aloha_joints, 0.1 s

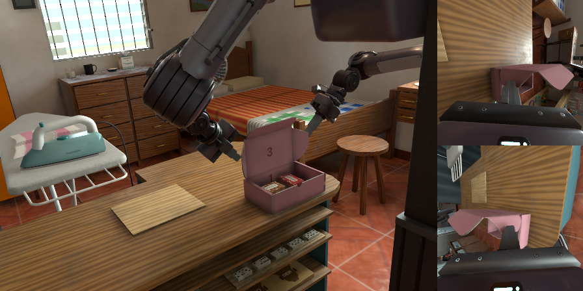R joints -3 34 -8 89 -70 -12 77, 404 -166 166, 15 67 -72, 14 -74 -66, 0. L joints 5 44 -31 93 -55 -5 88, 405 132 165, 15 -67 -73, -14 -74 66, 0. Torso joints 928. Base. Camera -380 659 553, 80 -48 -35, -54 -84 -9
[0.093, 0.774, -0.534, 1.623, -0.959, -0.088, 1.528, 0.00, -0.049, 0.587, -0.146, 1.556, -1.225, -0.216, 1.336, 0.00, 0.928, 0.000, 0.000, 0.000]

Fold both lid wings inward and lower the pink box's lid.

[0.158, 0.717, -0.559, 1.570, -0.985, -0.119, 1.559, 0.00, -0.006, 0.554, -0.167, 1.533, -1.221, -0.253, 1.394, 0.00, 0.928, 0.000, 0.000, 0.000]
